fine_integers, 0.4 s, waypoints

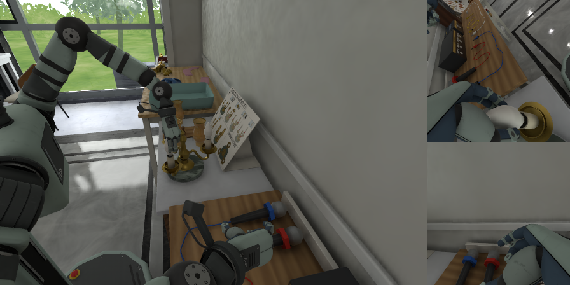R 457 -419 288, 41 72 -57, 87 -49 1, 47, tips 12 -1 104, 12 79 105, 5 37 62, -9 34 55. L 455 34 206, -1 20 -98, 2 98 20, 29, tips 14 -17 104, 20 -59 105, 5 -58 105, -8 -37 47. Base. Camera 273 -600 648, 42 72 -55, 87 -50 1
45737,-41872,28766,-20993,-12295,-11073,4677,1238,-144,10435,1245,7936,10531,502,3650,6237,-858,3363,5525,45464,3422,20617,-262,-31162,-3111,2879,1420,-1714,10430,2025,-5928,10526,543,-5778,10497,-832,-3651,4651,0,0,0

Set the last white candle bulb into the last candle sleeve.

45768,-41937,28719,-20998,-12294,-11057,4658,1236,-201,10435,1248,7955,10528,503,3673,6220,-859,3364,5520,45413,3283,20548,-13551,-29053,-3099,1384,1229,-3116,10231,1918,-5162,10356,520,-5240,10324,-831,-3659,4654,20,6,3
